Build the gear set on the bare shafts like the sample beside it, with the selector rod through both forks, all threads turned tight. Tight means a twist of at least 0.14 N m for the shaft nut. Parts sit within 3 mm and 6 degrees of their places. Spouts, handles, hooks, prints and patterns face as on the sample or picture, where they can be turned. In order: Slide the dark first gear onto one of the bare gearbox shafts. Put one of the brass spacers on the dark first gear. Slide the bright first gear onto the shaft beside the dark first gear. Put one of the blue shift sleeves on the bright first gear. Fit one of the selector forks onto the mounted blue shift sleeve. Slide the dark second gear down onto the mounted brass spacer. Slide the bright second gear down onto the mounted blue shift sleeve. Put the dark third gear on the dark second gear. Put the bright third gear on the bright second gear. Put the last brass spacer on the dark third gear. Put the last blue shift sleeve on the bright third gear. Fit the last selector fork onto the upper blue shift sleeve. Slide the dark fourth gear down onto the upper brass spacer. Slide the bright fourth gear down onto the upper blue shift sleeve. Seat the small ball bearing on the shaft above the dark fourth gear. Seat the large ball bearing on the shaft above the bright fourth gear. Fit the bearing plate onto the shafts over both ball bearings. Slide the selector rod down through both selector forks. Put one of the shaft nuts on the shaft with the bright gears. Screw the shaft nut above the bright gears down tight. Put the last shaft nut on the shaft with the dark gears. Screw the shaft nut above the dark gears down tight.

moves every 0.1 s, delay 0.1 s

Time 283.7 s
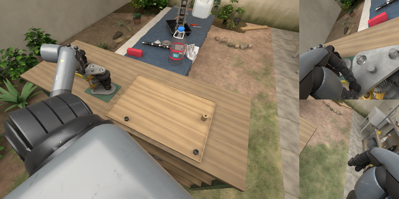C554 R642598246499600500568501573096t517487622i529606623m506607625r482607621e585502163 L401627395500600504513504401003t516468623i525441625m506455563r486457556e417607286 E543554

hold
Lt504486496i499514495
L500500500t500501500i500501500
L500499500i500499500
Lt500501500i500499500
L499499501t500501500i500498500
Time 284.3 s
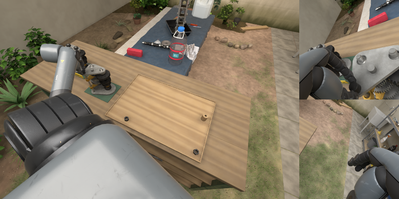C554 R642598246499600500568501573096t517487622i529606623m506607625r482607621e585502163 L401627395500600503513503401006t516470623i525440625m506455563r486457556e417607286 E543554

L499496500t501499500i500500499
L500488500t501505500i501495500m500500502r500501502
L503479501t500502500i500497500m500501504r500501504
L515477509500503500500t500507500i501492500m500501507r500502506
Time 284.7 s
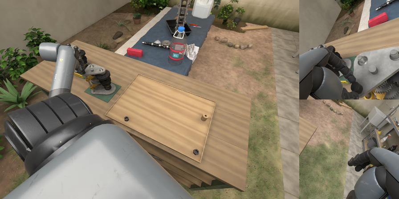C554 R642598246499600500568501573096t517487622i529606623m506607625r482607621e585502163 L400625395500600503513503401008t517471623i525438625m506455564r486458557e417607286 E543554

L530481517500507500500t500507500i501492500m500501507r500501505
L542490520500512500500m500500506r500501505
L548499520500516500500m500500504r500500504
L550504517500518500500
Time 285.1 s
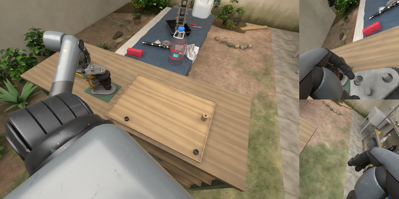C554 R642598246499600500568501573096t517487622i529606623m506607625r482607621e585502163 L413617401500600503503503400020t516479623i526429625m506456572r487460563e417604293 E543554

L552506513500519499500i500499500m500500502r500500502
L552508507500518499500m500500501
L552510502500517500500
L551513494500518500500
